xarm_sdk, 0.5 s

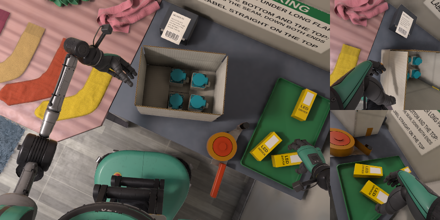R 259 -594 85, -14 -1 -99, 96 24 -14, 67, tips 15 6 125, 21 88 126, 4 88 125, -12 88 122, -27 87 110. L 492 11 175, -57 -73 -38, -53 -3 85, 80, tips 15 1 125, 21 -94 125, 4 -94 125, -13 -95 122, -27 -96 107. Base. Camera 269 -131 1199, 12 2 -99, 8 -100 -1
right.set_servo_cartesian([259.2, -593.6, 85.2, -172.2, -1.2, 103.8])
right.set_gripper_position(594)
right.move_thumb(15.5, 5.6, 124.6)
right.move_index(20.9, 87.7, 125.6)
right.move_middle(3.7, 87.6, 125.5)
right.move_ring(-12.3, 88.2, 121.7)
right.move_little(-26.8, 86.6, 109.9)
left.set_servo_cartesian([491.9, 10.8, 174.7, 114.0, -21.5, -47.5])
left.set_gripper_position(706)
left.move_thumb(15.0, 0.6, 124.6)
left.move_index(21.1, -94.1, 125.2)
left.move_middle(3.9, -94.2, 125.3)
left.move_ring(-12.8, -94.6, 121.9)
left.move_little(-27.4, -95.6, 106.8)
base.move(0.0, 0.0, 0.0)

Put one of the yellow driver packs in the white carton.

right.set_servo_cartesian([259.2, -593.6, 74.0, -172.0, -3.6, 103.9])
right.set_gripper_position(558)
right.move_thumb(15.5, 7.0, 124.6)
right.move_index(20.9, 88.2, 125.6)
right.move_middle(4.7, 87.0, 125.5)
right.move_ring(-12.3, 84.2, 121.7)
right.move_little(-27.8, 85.6, 108.9)
left.set_servo_cartesian([491.9, 11.3, 174.4, 114.0, -21.5, -47.5])
left.set_gripper_position(709)
left.move_thumb(14.9, 1.1, 124.4)
left.move_index(21.1, -94.2, 125.1)
left.move_middle(3.9, -94.8, 125.6)
left.move_ring(-12.8, -94.8, 121.9)
left.move_little(-27.4, -95.8, 106.9)
base.move(0.1, 0.1, 0.0)
